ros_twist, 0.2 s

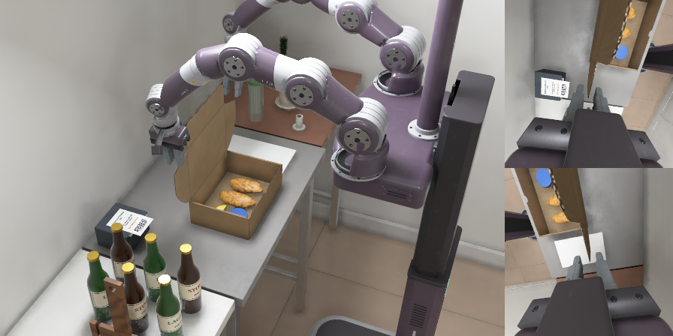R 570 -193 283, -1 18 -98, 100 0 -1, 27. L 570 183 283, -1 -18 -98, -100 0 1, 21. Base. Camera -203 1431 1443, 31 -71 -63, -92 -40 0

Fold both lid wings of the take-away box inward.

right_twist: {linear: {x: -0.005, y: 0.025, z: -0.111}, angular: {x: 0.00, y: 0.00, z: 0.00}}
right_gripper: {position: 0.021}
left_twist: {linear: {x: 0.001, y: 0.001, z: -0.112}, angular: {x: 0.00, y: 0.00, z: 0.00}}
left_gripper: {position: 0.021}
cmd_vel: {linear: {x: 0.000, y: 0.000}, angular: {z: 0.00}}
